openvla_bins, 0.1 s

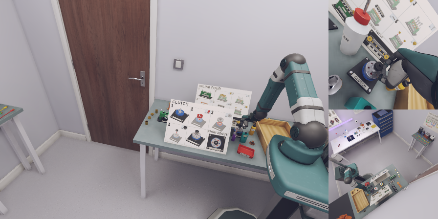R 584 135 1297, -6 83 55, 9 -55 83, 0, tips 17 43 105, 19 52 108, 7 44 66. Base. Camera 859, 6 -83 -55

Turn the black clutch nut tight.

125 124 133 128 126 128 0 128 129 128 128 128 128 128 128 128 128 128 128
